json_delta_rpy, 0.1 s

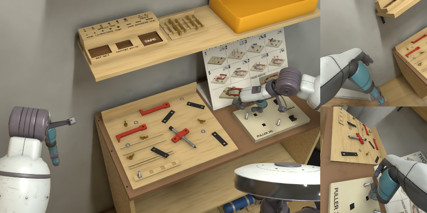R 687 -294 82, 20 -16 -97, 66 75 1, 11, tips 24 36 133, 26 81 135, 9 54 93. L 644 495 317, 0 0 -100, -100 0 0, 119, tips 22 14 152, 30 -130 154, 6 -130 154. Base. Camera -136 444 1195, 64 -26 -72, -40 -92 -2

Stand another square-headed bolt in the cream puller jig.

{"right": {"position": {"x": 1.0, "y": -0.4, "z": 1.9}, "rotation": {"roll": 2.2, "pitch": 2.8, "yaw": -0.3}}}
